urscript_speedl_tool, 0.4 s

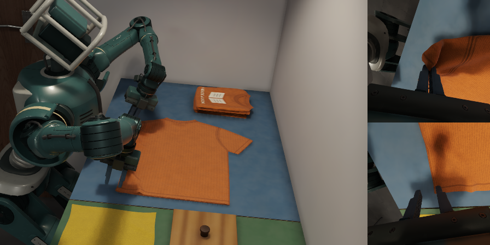R -151 876 1080, -21 98 -2, 98 20 -6, 31. L -134 840 1393, -39 92 -8, 90 40 18, 4. Base. Camera 1708, 4 51 86, 100 -8 0

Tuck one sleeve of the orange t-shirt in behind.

speedl(in_tool([0.007, 0.039, -0.016, -0.28, -0.10, 0.02]), a=5) # right
rq_move(182) # right
speedl(in_tool([0.000, 0.000, 0.000, 0.00, 0.00, 0.00]), a=5) # left
rq_move(255) # left
set_base([0.000, 0.000, 0.000])
